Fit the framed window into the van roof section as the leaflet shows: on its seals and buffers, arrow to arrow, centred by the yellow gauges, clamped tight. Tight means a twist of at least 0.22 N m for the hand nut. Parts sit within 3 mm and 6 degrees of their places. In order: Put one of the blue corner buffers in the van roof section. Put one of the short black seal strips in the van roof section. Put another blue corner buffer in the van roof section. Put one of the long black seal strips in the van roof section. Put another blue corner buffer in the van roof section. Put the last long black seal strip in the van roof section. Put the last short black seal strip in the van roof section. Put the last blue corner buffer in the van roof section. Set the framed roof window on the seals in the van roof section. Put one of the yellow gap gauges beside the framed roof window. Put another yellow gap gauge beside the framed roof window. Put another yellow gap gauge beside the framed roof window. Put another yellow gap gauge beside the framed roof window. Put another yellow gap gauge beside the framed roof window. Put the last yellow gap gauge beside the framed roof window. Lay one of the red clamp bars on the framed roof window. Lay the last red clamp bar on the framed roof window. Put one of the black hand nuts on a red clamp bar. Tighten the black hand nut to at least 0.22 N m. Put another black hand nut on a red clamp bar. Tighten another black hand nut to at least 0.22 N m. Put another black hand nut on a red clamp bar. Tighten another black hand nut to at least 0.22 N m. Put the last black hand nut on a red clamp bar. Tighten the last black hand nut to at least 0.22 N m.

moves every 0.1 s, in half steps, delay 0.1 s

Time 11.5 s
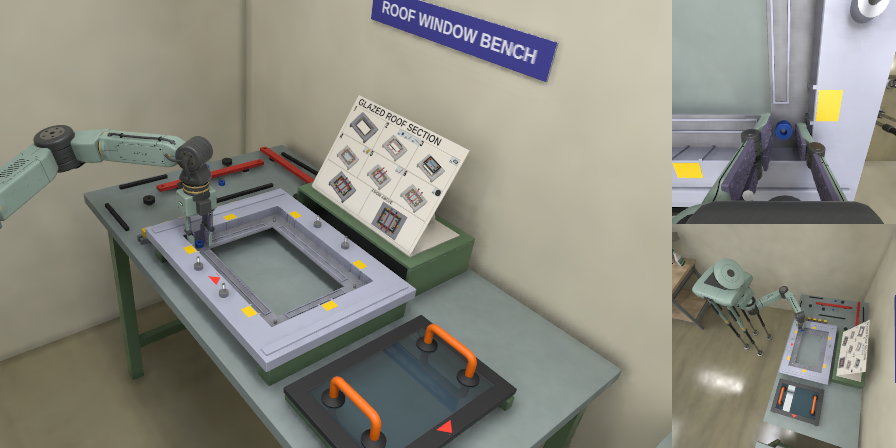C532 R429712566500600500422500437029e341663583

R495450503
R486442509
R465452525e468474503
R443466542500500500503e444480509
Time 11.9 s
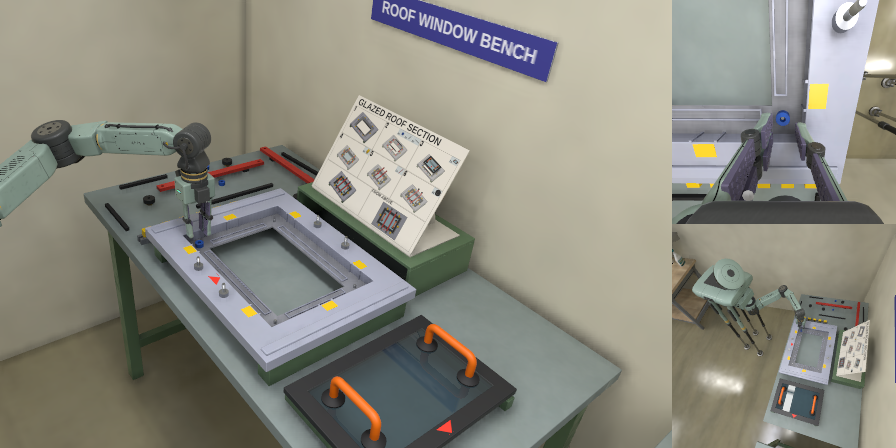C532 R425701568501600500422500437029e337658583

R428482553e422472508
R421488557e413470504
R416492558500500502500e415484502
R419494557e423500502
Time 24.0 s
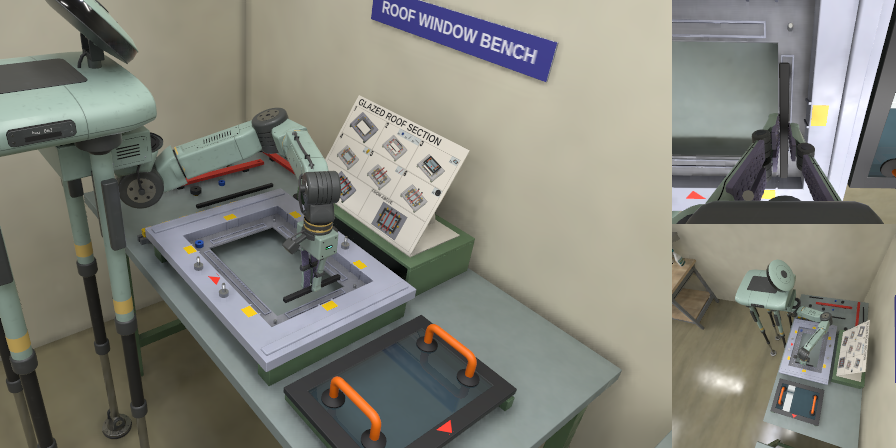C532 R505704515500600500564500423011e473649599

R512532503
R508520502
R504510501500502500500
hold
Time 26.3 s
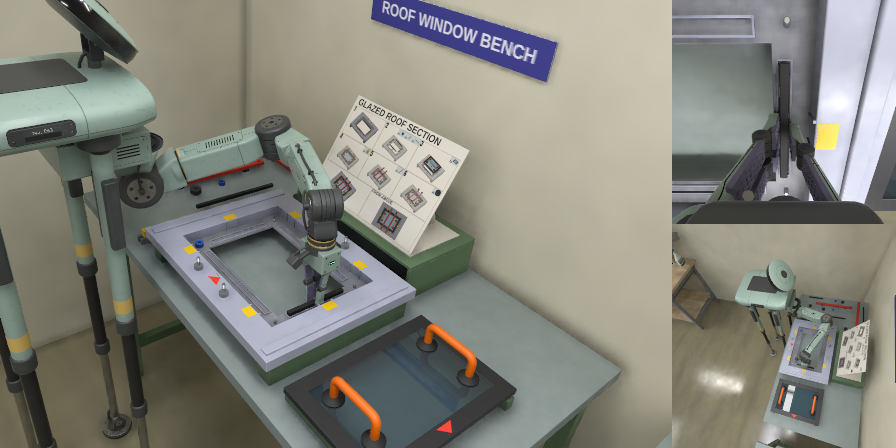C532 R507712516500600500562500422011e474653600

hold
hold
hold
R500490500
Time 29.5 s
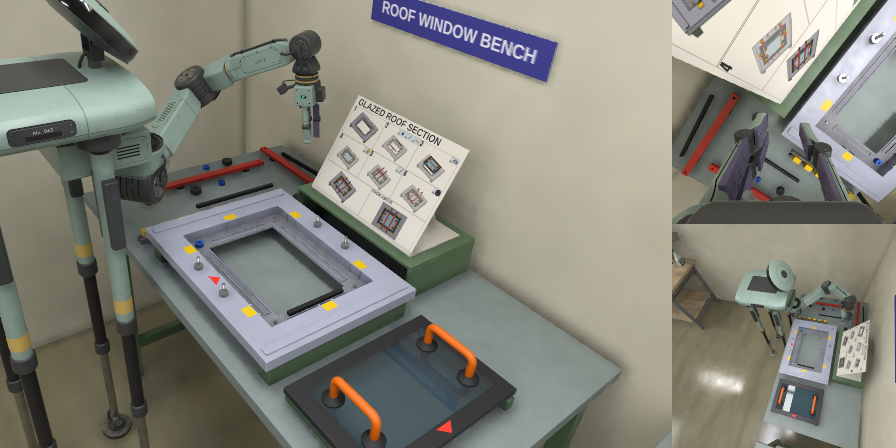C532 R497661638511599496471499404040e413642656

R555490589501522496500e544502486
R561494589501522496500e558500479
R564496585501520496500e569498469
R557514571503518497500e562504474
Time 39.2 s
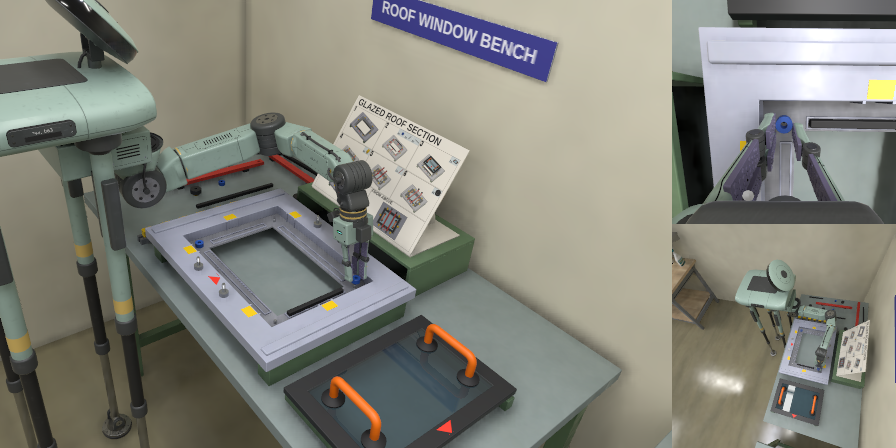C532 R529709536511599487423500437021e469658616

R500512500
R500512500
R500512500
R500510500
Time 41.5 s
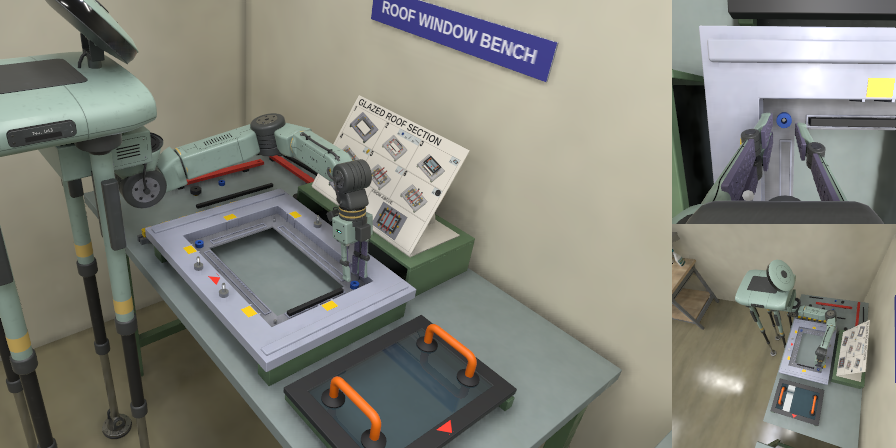C532 R528704537511599487423500437029e469657617

R467440552504500501503e466460537
R456452572504498501500
R451460583506498501500
R451470591506498501500e443484567
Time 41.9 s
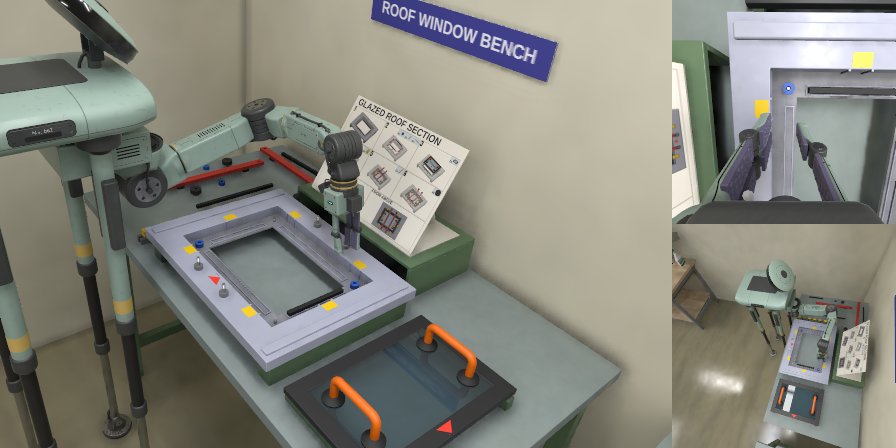C532 R518692553511599491423503436032e459650627

R453478594506498501500e439486566
R452482596506498501500e436490563
R452486598506498501500e434498560
R456486596506498501500e433502556
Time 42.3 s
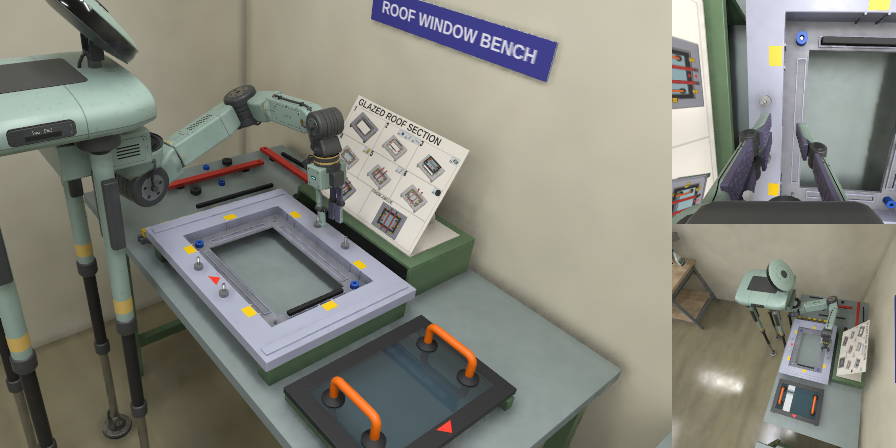C532 R509688571512599494424505435032e445648642

R458486599505498503500e432504552
R460486597505498503500e432504545
R464488600506498501500e430506543
R465488603506498501500e429506539
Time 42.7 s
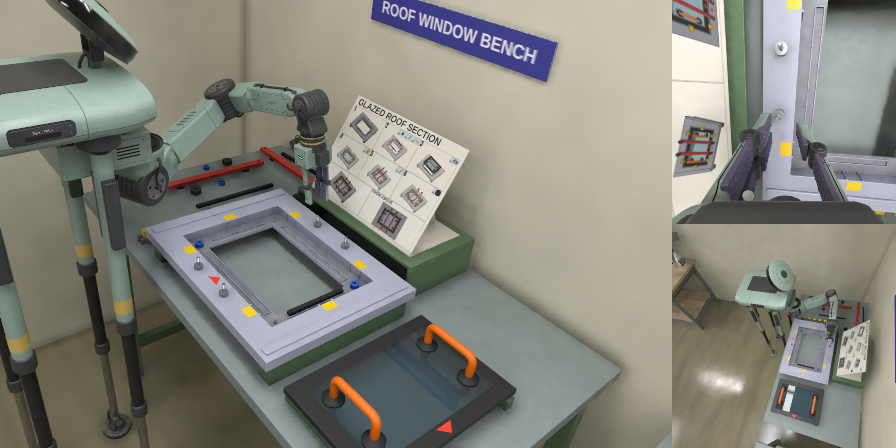C532 R499684596511599499426507434032e429649652

R468488599506498501500e432508533
R470488600e436510528
R471488604504498501500e425490521
R472490607506498501500e425478513
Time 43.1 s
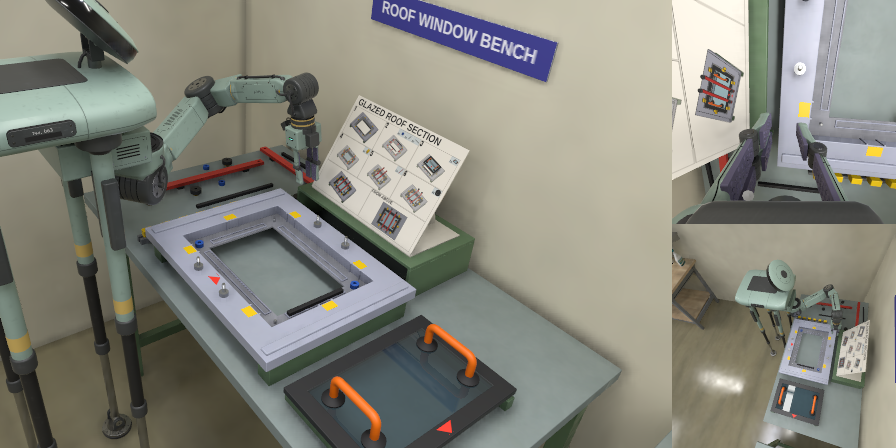C532 R492682618511599502426509433032e413650659

R477490604e438490510
R480496602504498501500e450508513
R481506604504498501500e456516512
R484518603504500501500e456514510
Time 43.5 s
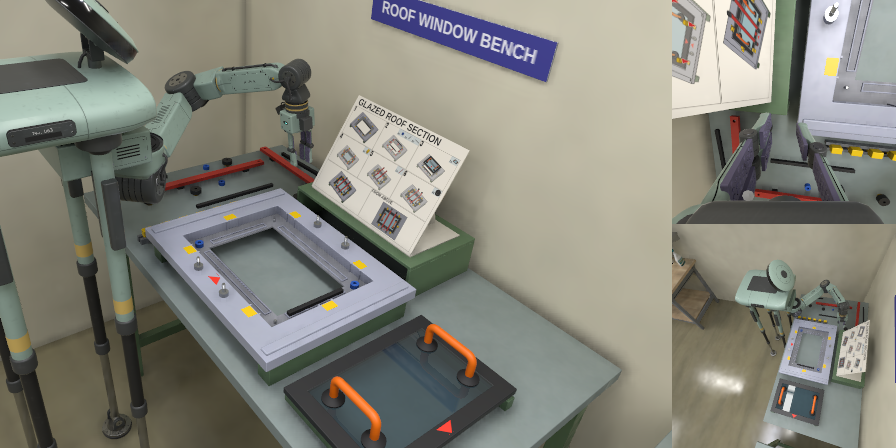C532 R488681638510599504427510432032e401651661

R487528604504500501500e454498503
R490534602504498501500e460500503
R491534599504498499500e474516506
R492534601504498499500e480524507
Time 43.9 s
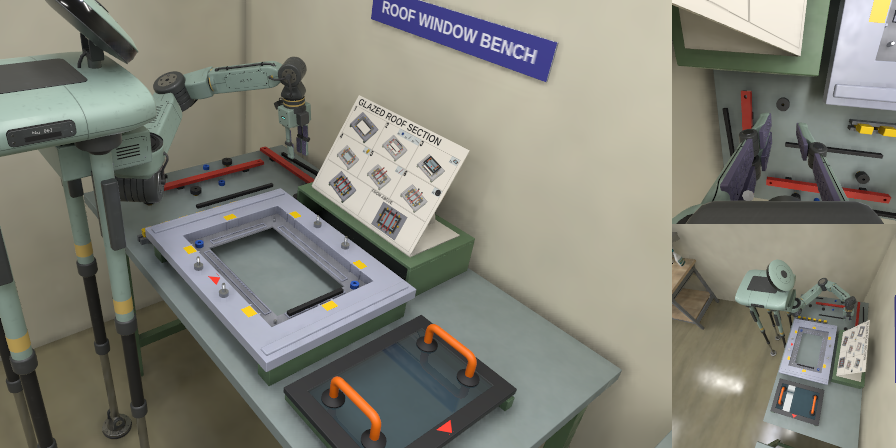C532 R485688660509599505427511432032e393653662

R494534601e490520506
R499536600
R501536599504500501500
R503536599
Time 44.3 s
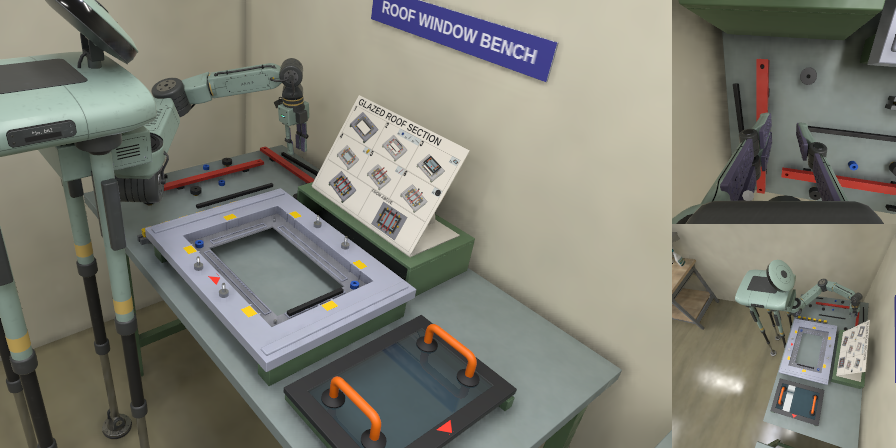C532 R484697685509599507427511432032e392658664

R505536600e518516502
R507536598502498499500
R509536599504498499500
R510536589
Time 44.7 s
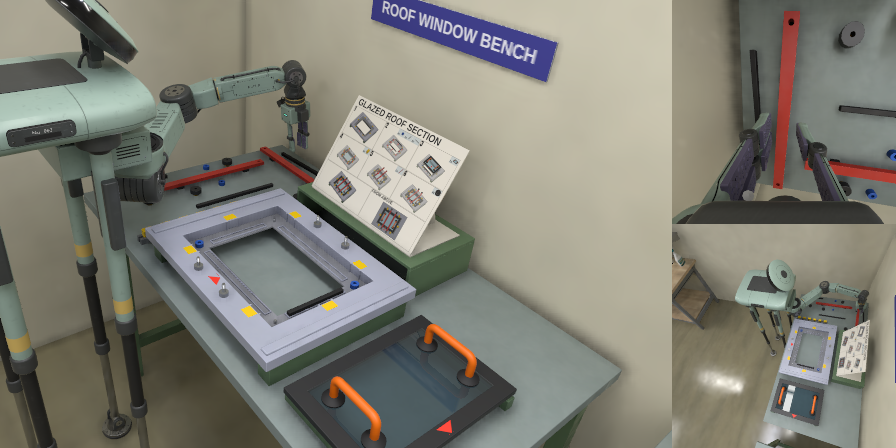C532 R485704704509599507428511432032e398662664

R511534583
R509532564
R508534543
R508532525
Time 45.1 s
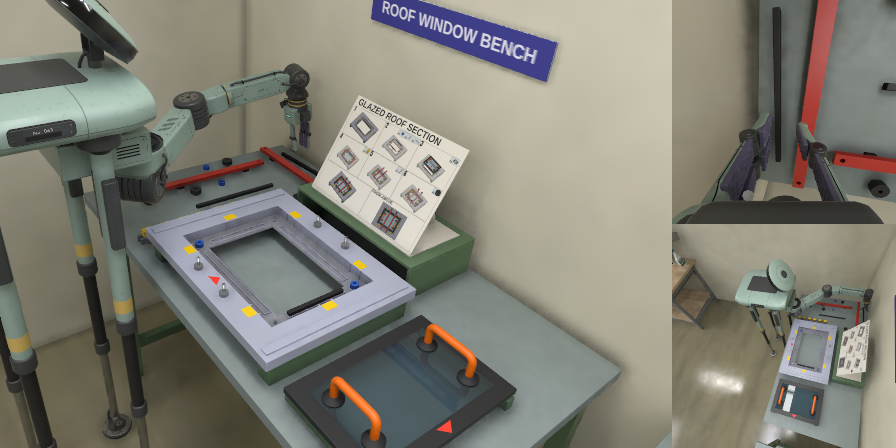C532 R486711719509599508428512432032e407666664

R505526512
R503514505
hold
hold
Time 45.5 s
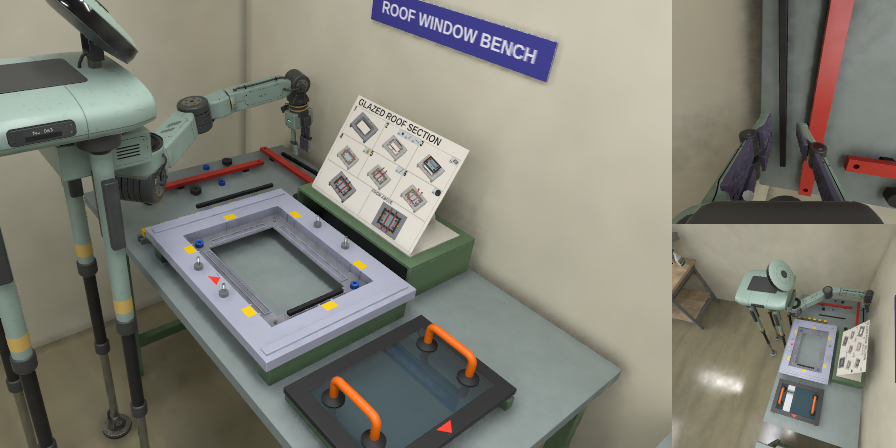C532 R487715721509599509428513432032e408668664

R502502500
R503516503e499500498
R505530503
R507540504
R507542506
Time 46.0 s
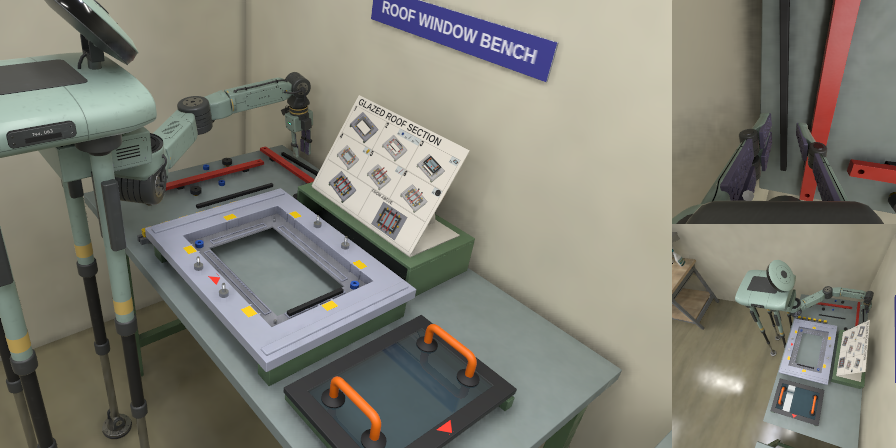C532 R488720721509599509428513432032e409670664

R503540503
R500530500
R500518500
R500510502
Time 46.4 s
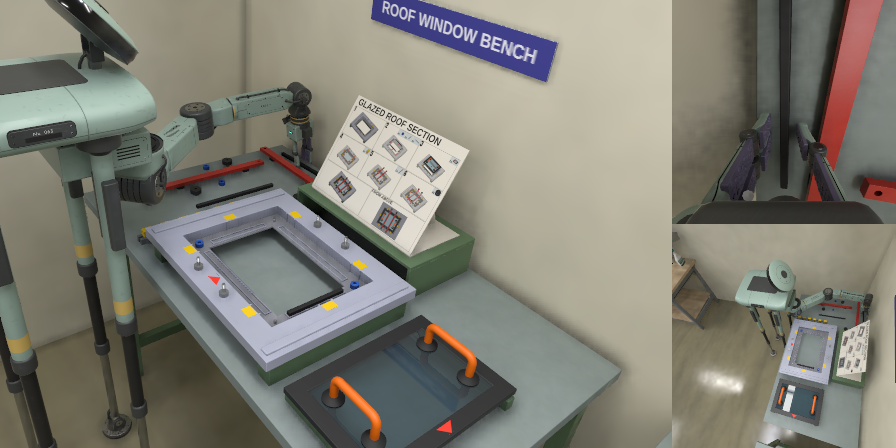C532 R488727722509599509428513432032e409674664

hold
hold
R500500500500500500474
hold
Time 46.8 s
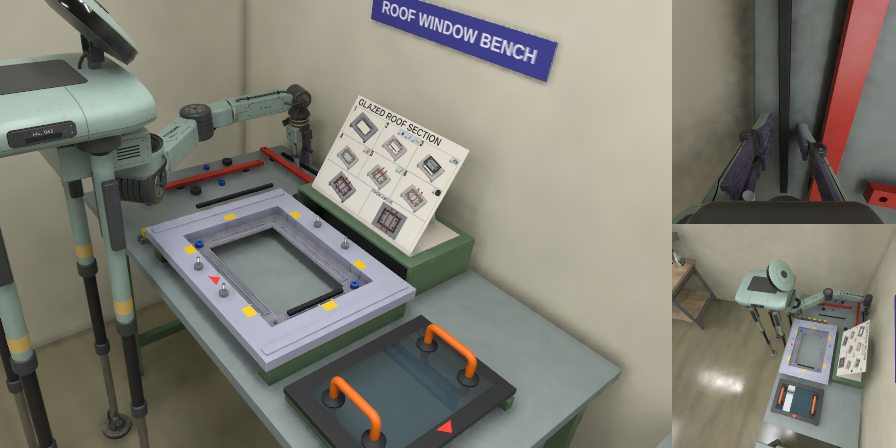C532 R488728722509599509428513432032e409674664

hold
hold
hold
hold
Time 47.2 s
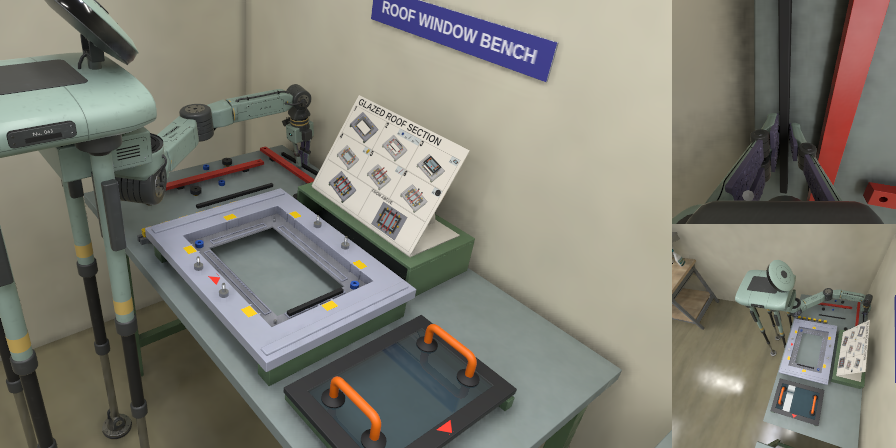C532 R488728722509599509428513432012e409674664

hold
hold
hold
hold
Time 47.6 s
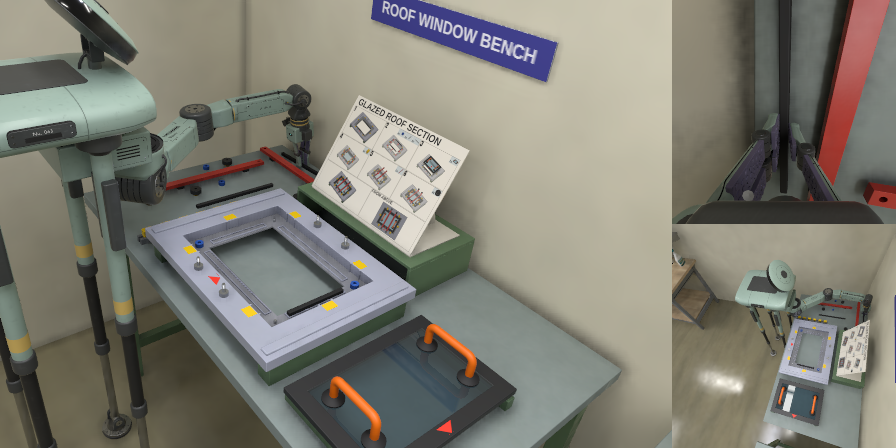C532 R488728722509599509428513432011e409674664

R499486498
R496468493
R486448480
R475438465500502500500e453468505
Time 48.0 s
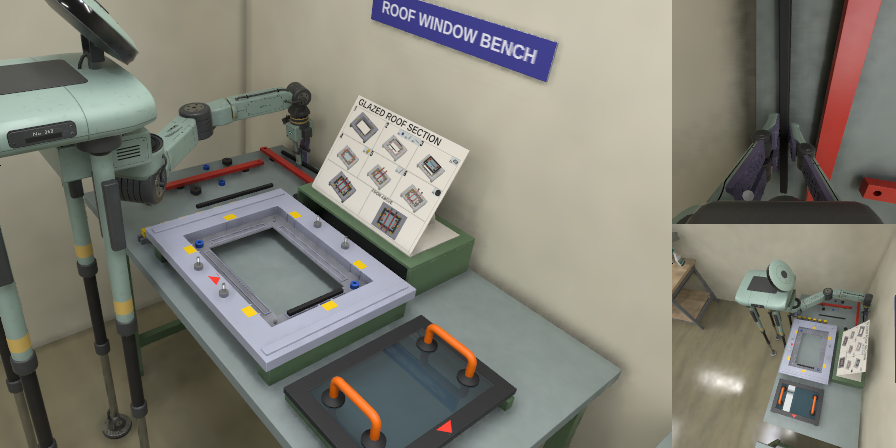C532 R488723721509599509428513432011e406672665

R462438444e429464506
R452444425498502500500e417470505
R450450416e418474499
R455450415498502501500
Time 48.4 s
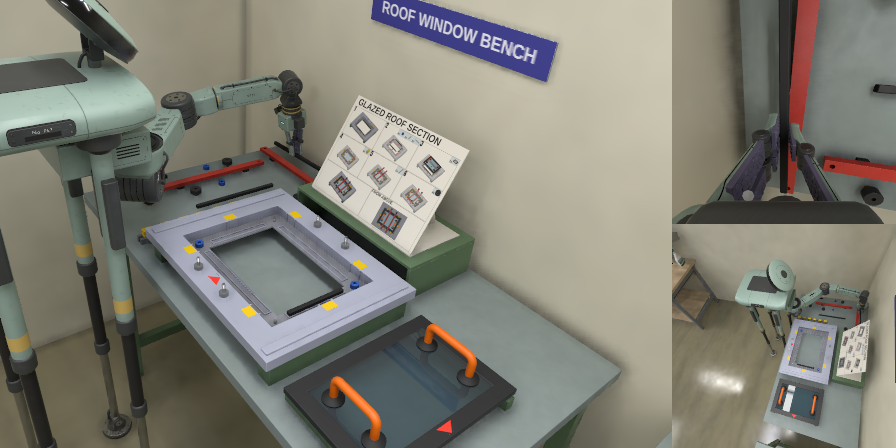C532 R479710707510599510427514433011e389664665

R455450413
R459448412496502501500
R464450411496504501500e455474489
R469450408e460466486
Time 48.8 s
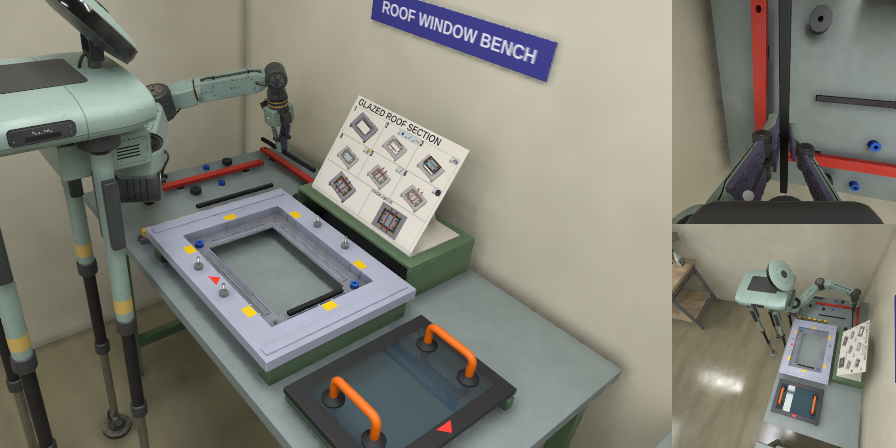C532 R469698686510599509426514434011e377660663

R470458402
R475472399498502501500
R480484394
R485494391e489484493
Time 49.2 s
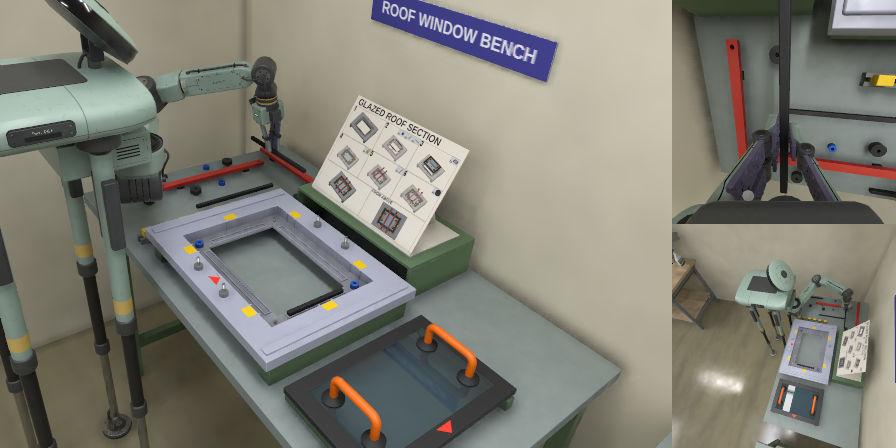C532 R464691667510599510425514435011e371655661

R494500389498502500500e499484496
R499502391e513486499
R508506391498502501500e529480501
R514508390e541474500
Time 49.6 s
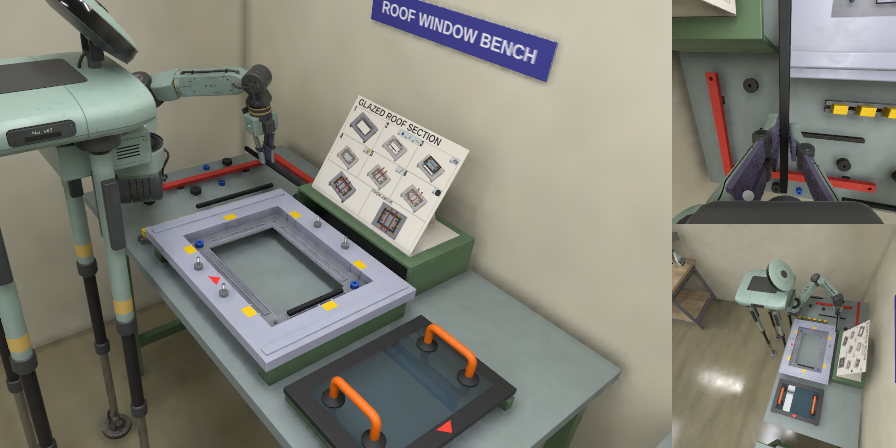C532 R463691643510599510425514436011e373651660

R522508390496502499500e554474498
R528508392e566472497
R533508395498502500500e579468494
R539510396e599488497
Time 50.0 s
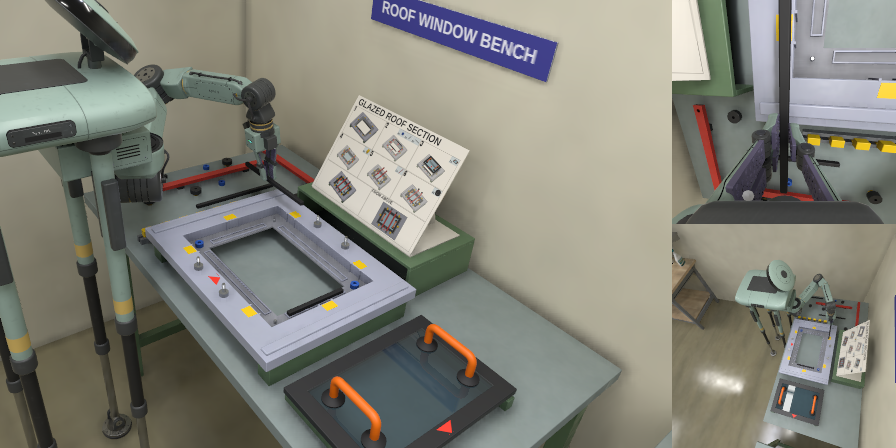C532 R468693620510599509424513436011e387644659

R545510400e612504496
R550510401e616500487
R553510406498502500500e620510479
R557512407e620510469
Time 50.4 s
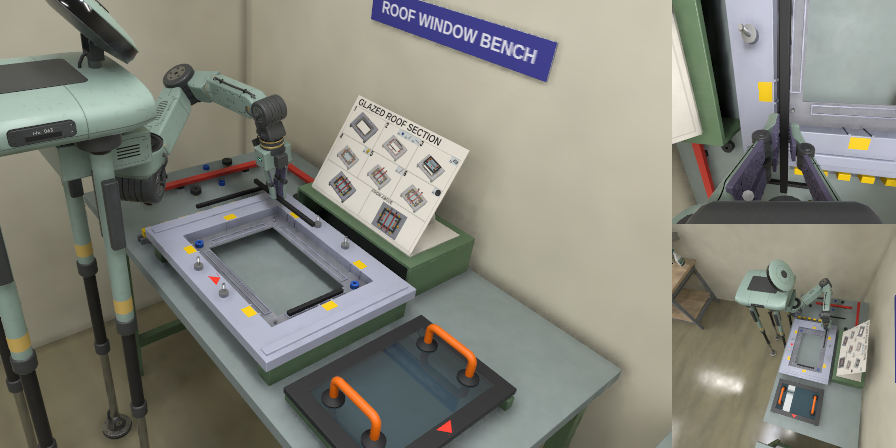C532 R480695596509599509423513437011e413644657

R560512412e607496458
R561512418e596492451
R557518427e593520456
R547526441e578536467
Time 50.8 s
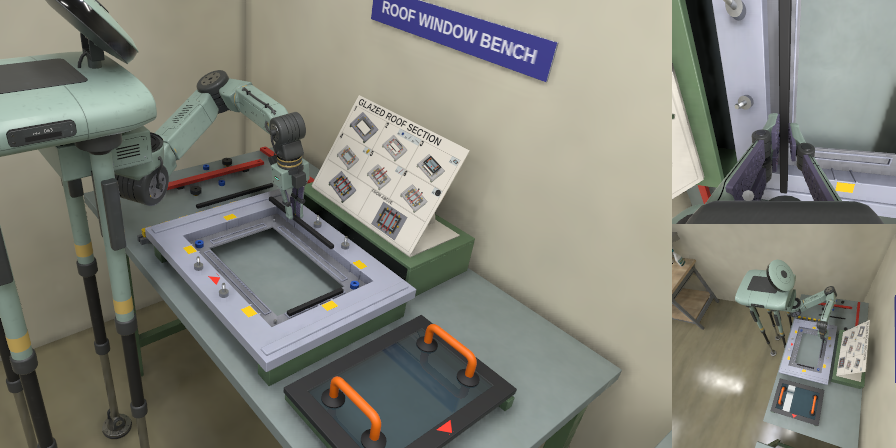C532 R493699578509599509423513437011e436645647

R529538466
R513544487
R503538497
R500526500
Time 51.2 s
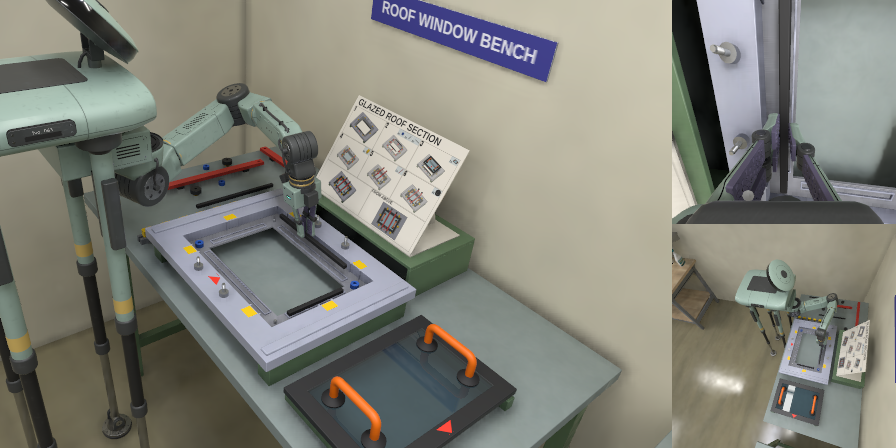C532 R497706573510599508423513437011e443651644

R500512500
R500504500
hold
hold
R500500502498500500500
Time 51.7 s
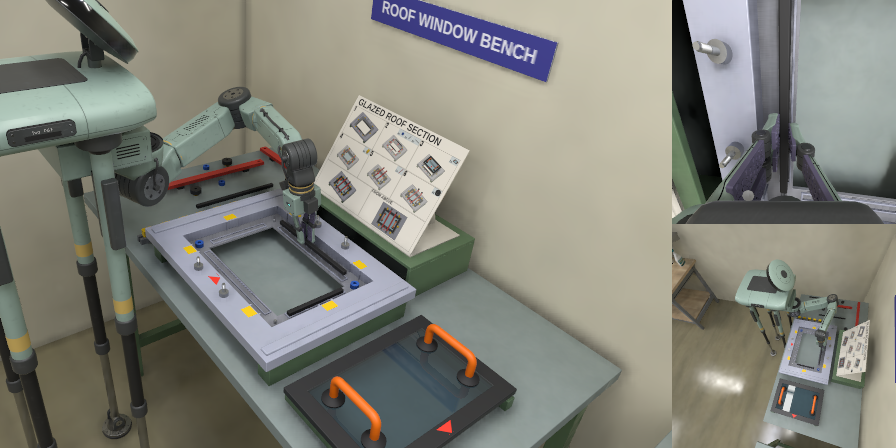C532 R497709573510599508423513437011e443652645

R500504502497500497500
R498508500497500497500
R498510500
R500510500
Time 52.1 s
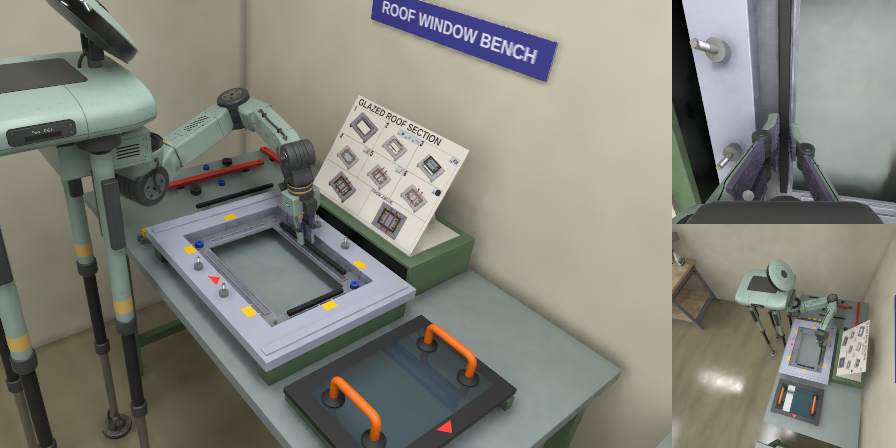C532 R497711573511599506423513437011e442654646

R500510500
R500510500503500503500
R500510500
R500508500
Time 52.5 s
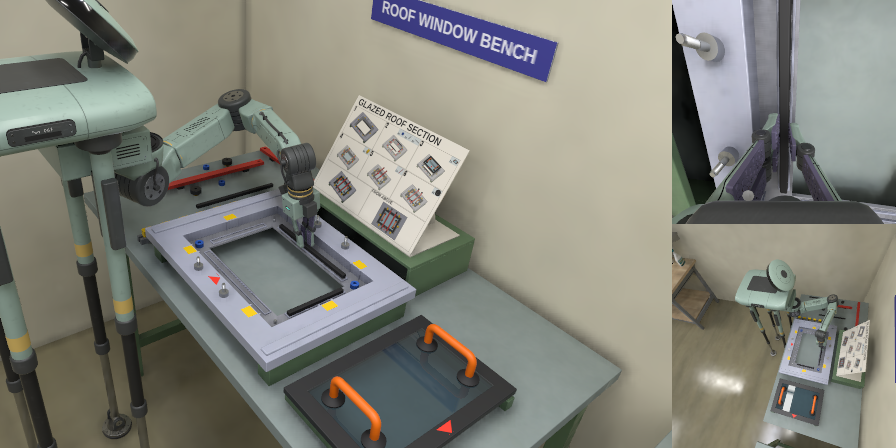C532 R497713573510599508423513437011e443654645

R500506500
R500500500500500500500
hold
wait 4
R500500500500500500510
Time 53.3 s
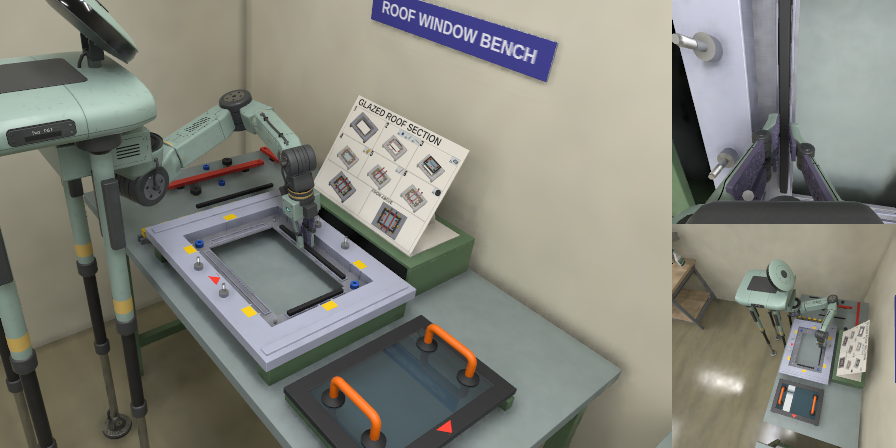C532 R497713573510599508423513437011e444654645

hold
hold
hold
R500498500
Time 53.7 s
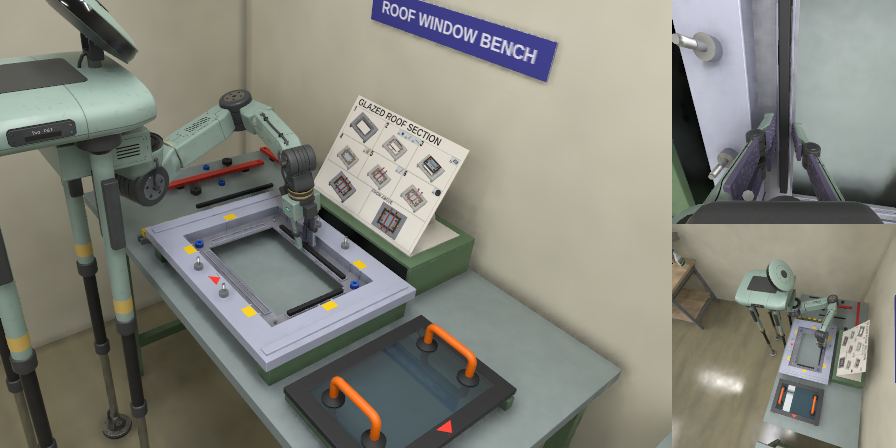C532 R497713573510599508423513437021e444654645

R500488500
R500472502
R497452503
R493438511500502500500
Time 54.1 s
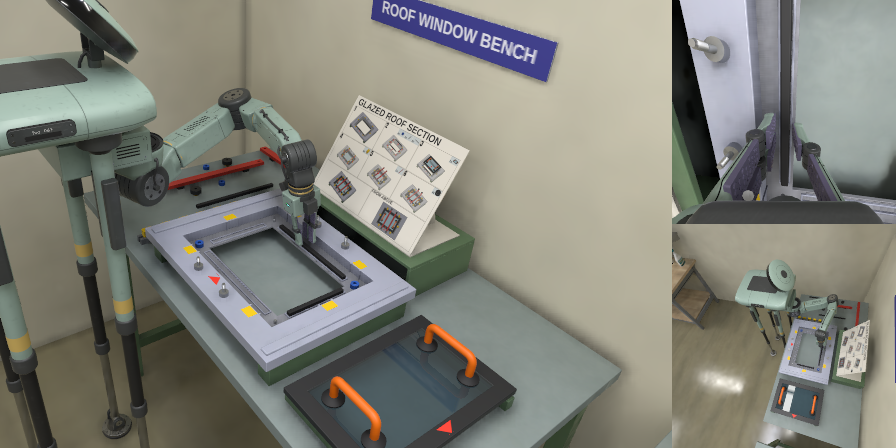C532 R496707573510599508423513437021e443652645

R480444532500504502500e462480520
R462464557500508502519e439494539
R449482574500510502500e420512553
R443490583497512503500e409524554
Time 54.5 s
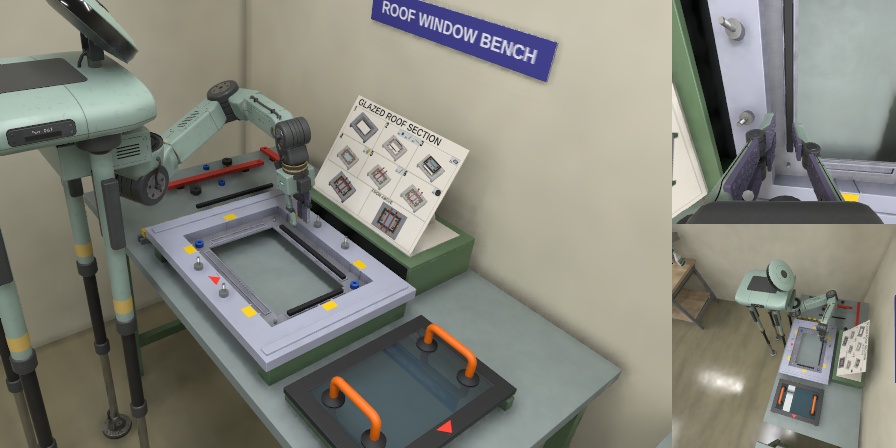C532 R487698587510599507419512442028e430651652

R440492588497514503500e404530549
R440494588499514504500e393516542
R442496589501512504500e386498530
R439496590499512504500e383508523
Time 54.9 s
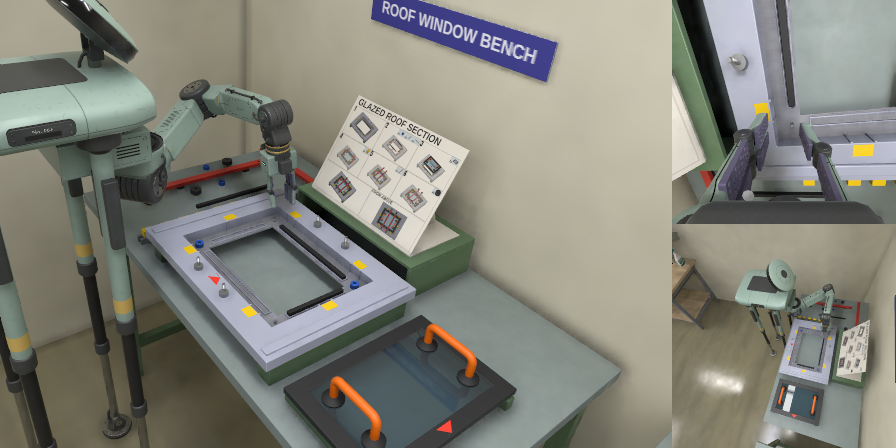C532 R476696604509600505414510450040e406654662

R440498588499512504500e382500511
R440500588499512504500e387500502
R441500585501512504500e391492492
R440502586499514504500e398502488
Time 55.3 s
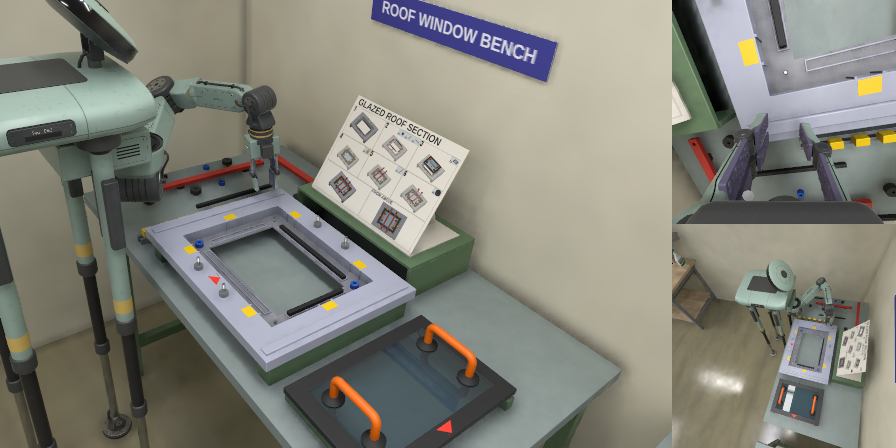C532 R462696623507600503410507458040e380655663

R442506587499512504500e405510485
R442512589499512504500e409504478
R443518585501512504500e419508477
R443522585501512504500e425500472
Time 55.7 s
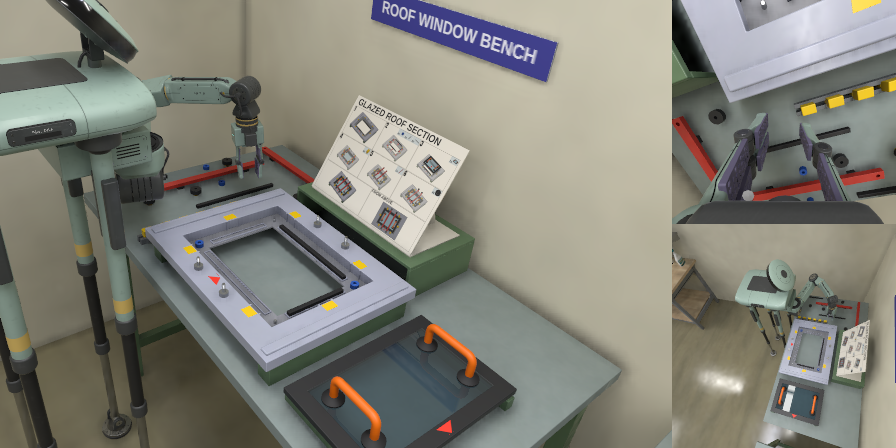C532 R448699644504600501405504468040e360657658

R442526587501512504500e435502472
R443524585501512504500e444518478
R443526583500512502500e453532483
R443528583500512502500e458518480
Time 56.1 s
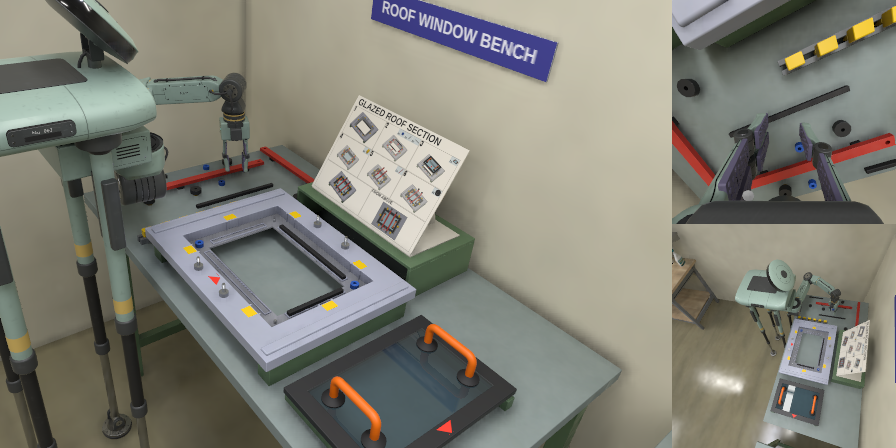C532 R436704660502600500403502476040e347661653

R449528576501512504500e464492477
R456526565501510504500e474490481
R467528552501508502500
R477532536
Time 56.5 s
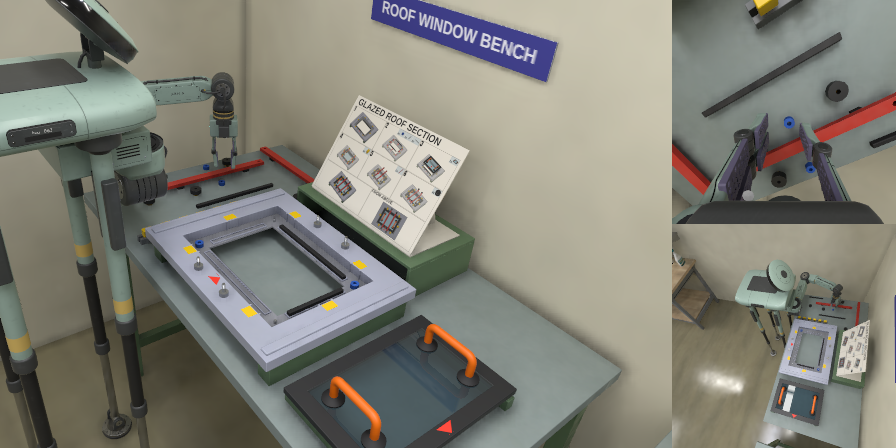C532 R426711676500600499401500484040e341662649

R490528518502502500500
R496522507
hold
R500502500
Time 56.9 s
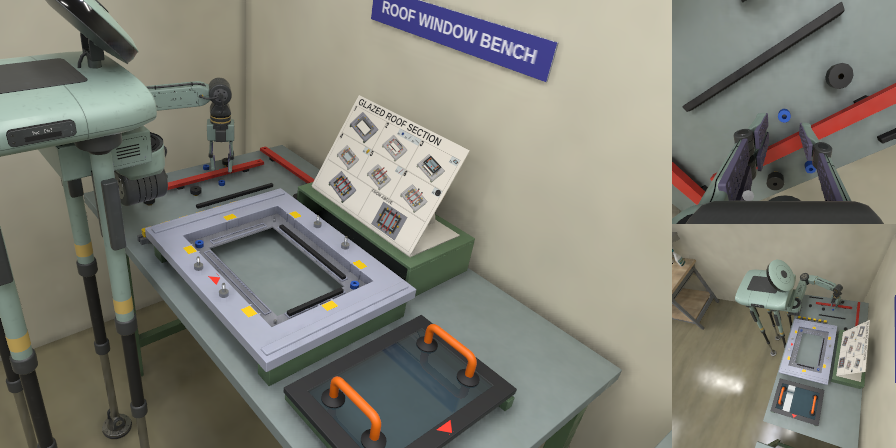C532 R425715677500600500401500484040e340665649

R500500500
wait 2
R500516500
R500532498
R499542498
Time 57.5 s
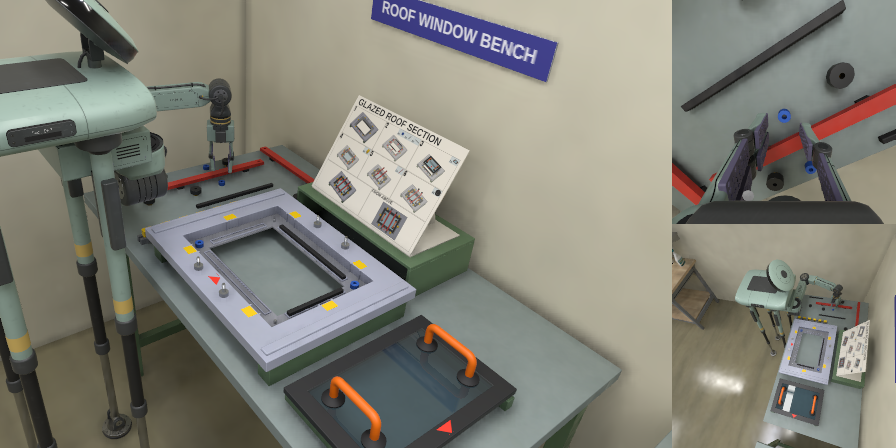C532 R425717677500600500401500484040e339667649

R499544498e496516499
R500538500
R500530500
R500520500
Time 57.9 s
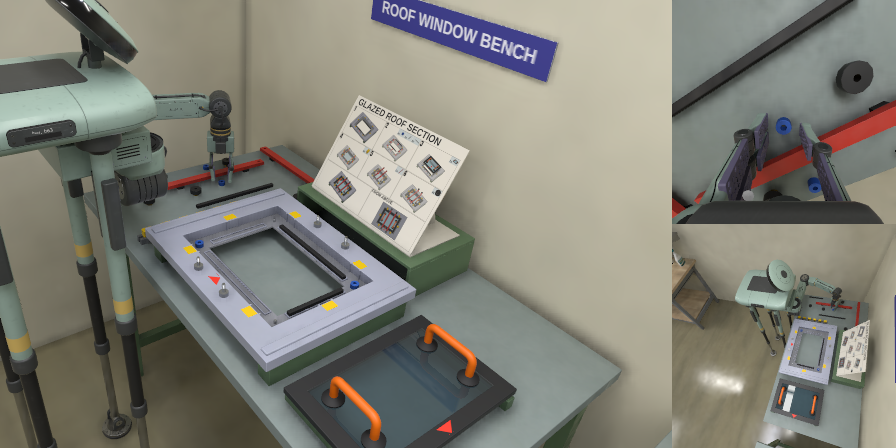C532 R425726677500600500401500484040e339671649

R500510500
hold
hold
R500500500500500500475
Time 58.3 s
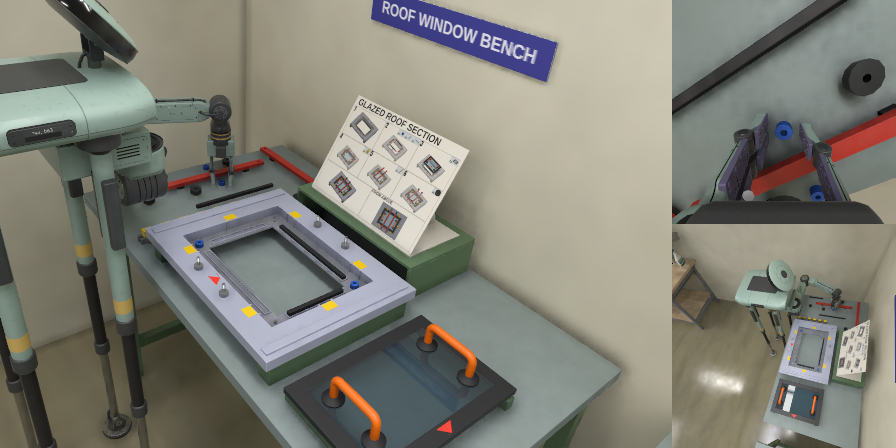C532 R425728677500600500401500484040e339671649

hold
hold
hold
hold
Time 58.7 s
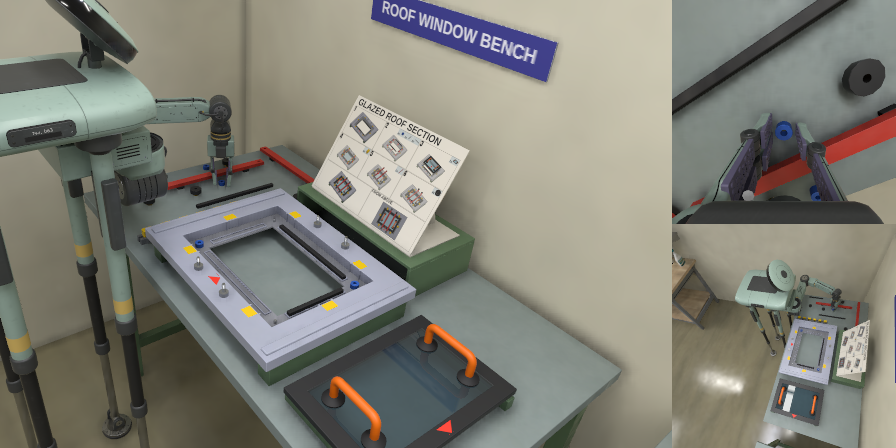C532 R425728677500600500401500484022e339671649

hold
hold
R500500500500500500491
hold
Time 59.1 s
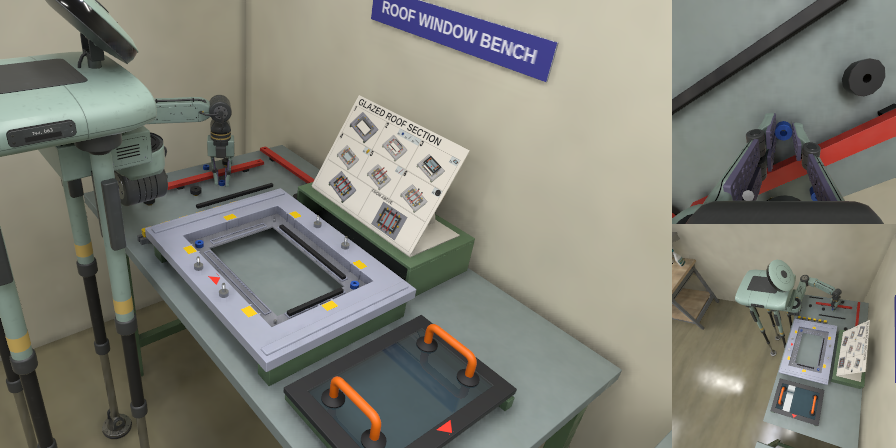C532 R425728677500600500401500484020e339671649

hold
hold
hold
R500488498500502500500
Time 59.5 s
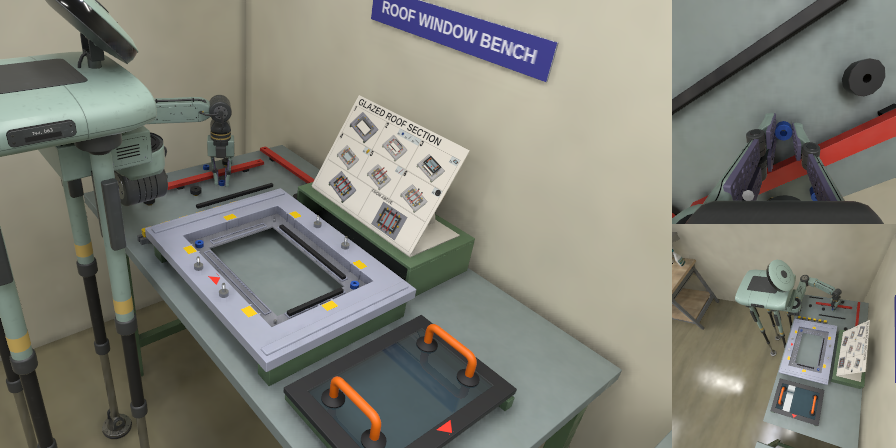C532 R425728677500600500401500484020e339671649

R504472493500504500500
R516458477500508500500
R528448459500516500500e519470509
R539446441500524500500e528466513
